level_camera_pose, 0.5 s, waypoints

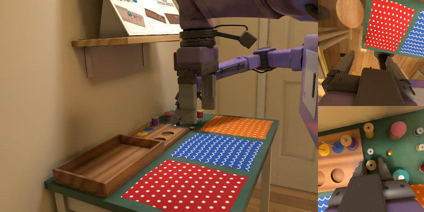R 58 331 1076, -43 87 25, 49 -1 87, 42. L 73 141 514, 0 100 0, 49 0 87, 94. Base. Camera 373, -1 24 97, 100 5 0
R514583519457587525549499587042 L518535379500600500549500587094 B500500500

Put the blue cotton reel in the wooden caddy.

R514583520457587524549500587038 L518535378
